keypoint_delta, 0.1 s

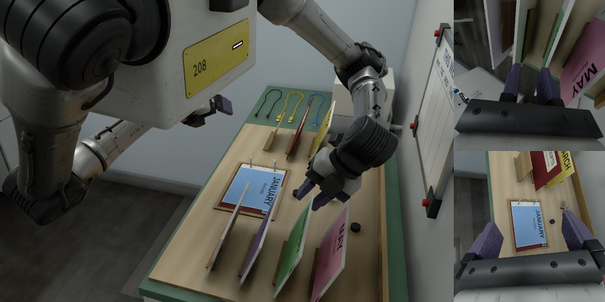R -48 436 904, 55 55 63, 83 -47 -31, 94. L 163 494 619, -51 85 16, 80 53 -27, 28. Base. Camera 721, -1 52 85, 100 2 0

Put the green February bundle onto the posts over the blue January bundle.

R500500500500500500500500500 L478504456535510490529523492 B500500500
